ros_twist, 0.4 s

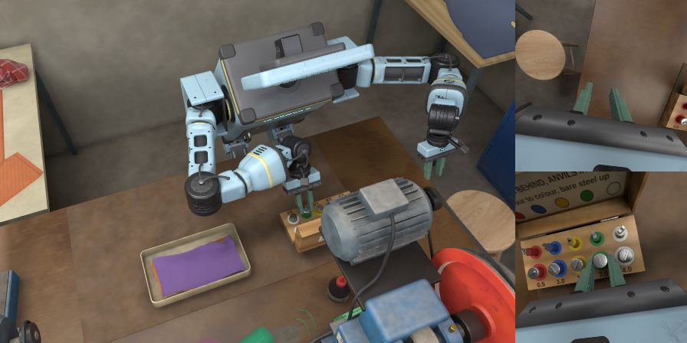R 446 -49 54, 46 0 -89, 0 -100 0, 23. L 511 360 113, 26 0 -96, 0 -100 0, 32. Base. Camera 1134 -468 1239, -58 22 -78, 37 93 -1

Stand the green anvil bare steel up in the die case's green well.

right_twist: {linear: {x: 0.004, y: 0.003, z: -0.008}, angular: {x: 0.00, y: 0.00, z: 0.00}}
right_gripper: {position: 0.000}
left_twist: {linear: {x: 0.000, y: 0.000, z: 0.000}, angular: {x: 0.00, y: 0.00, z: 0.00}}
left_gripper: {position: 0.032}
cmd_vel: {linear: {x: 0.000, y: 0.000}, angular: {z: 0.000}}
